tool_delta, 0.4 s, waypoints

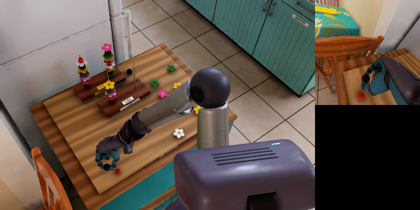R -160 1076 506, -9 93 -36, -99 -3 15, 10, tips 15 29 125, 15 63 125, 6 44 66, -10 41 58, -21 40 52. Base. Camera 1141, 2 81 59, 100 -2 0

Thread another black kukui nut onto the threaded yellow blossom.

R449517403493499517490t501509498i501491498m500500498r500501499l500501499
